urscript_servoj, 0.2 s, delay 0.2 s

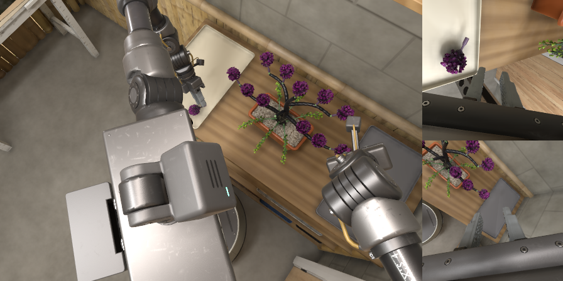R joints 133 10 -102 120 -60 1 114, 479 8 1293, 47 28 -84, 88 -6 48, 36. L joints -36 90 -40 112 0 13 -57, 189 429 859, 19 -58 -79, 41 -68 60, 26. Torso joints 858. Base. Camera 136 -67 1983, 4 28 -96, 96 -27 -4
servoj([2.3250, 0.1758, -1.7747, 2.0968, -1.0489, 0.0256, 1.9942]) # right
rq_move(172) # right
servoj([-0.6309, 1.5715, -0.6982, 1.9596, -0.0002, 0.2321, -0.9963]) # left
rq_move(194) # left
set_torso([0.858])
set_base([0.000, 0.000, 0.0000])

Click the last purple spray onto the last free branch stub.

servoj([-0.6397, 1.6164, -0.7131, 1.9819, -0.0431, 0.0232, -1.2164]) # left
set_base([0.000, 0.000, 0.0002])
